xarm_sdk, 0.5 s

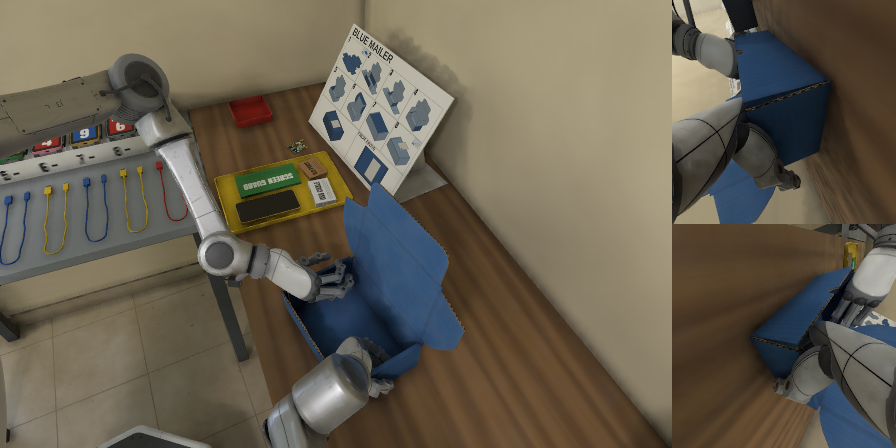R 610 -155 26, 65 -27 -71, 5 95 -32, 13, tips 16 36 133, 24 65 135, 7 65 134, -11 71 131. L 642 65 58, 92 11 -38, -11 99 3, 52, tips 12 -8 135, 29 -74 137, 7 -79 136, -11 -50 124. Base. Camera 372 -407 795, 34 59 -74, 86 -50 -1
right.set_servo_cartesian([609.5, -155.2, 26.1, -155.7, 38.7, -167.2])
right.set_gripper_position(106)
right.move_thumb(16.3, 36.2, 133.1)
right.move_index(24.1, 65.4, 134.8)
right.move_middle(6.6, 65.0, 134.4)
right.move_ring(-11.2, 70.8, 130.8)
left.set_servo_cartesian([642.1, 64.6, 57.8, 175.6, 67.9, -177.7])
left.set_gripper_position(426)
left.move_thumb(11.5, -8.1, 135.1)
left.move_index(29.1, -73.6, 136.8)
left.move_middle(6.6, -78.9, 135.6)
left.move_ring(-11.1, -49.6, 123.9)
base.move(0.0, 0.0, 0.0)

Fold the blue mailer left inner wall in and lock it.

right.set_servo_cartesian([611.7, -156.5, 13.0, -153.8, 40.5, -166.9])
right.set_gripper_position(0)
right.move_thumb(16.2, 40.7, 132.2)
right.move_index(24.1, 63.5, 134.3)
right.move_middle(6.6, 65.1, 134.4)
right.move_ring(-11.2, 71.4, 131.5)
left.set_servo_cartesian([640.4, 67.0, 63.8, 175.1, 65.9, -178.3])
left.set_gripper_position(424)
left.move_thumb(11.6, -8.0, 135.4)
left.move_index(28.3, -73.9, 136.8)
left.move_middle(6.6, -79.1, 135.7)
left.move_ring(-12.2, -60.9, 130.3)
base.move(0.1, 0.0, 0.0)
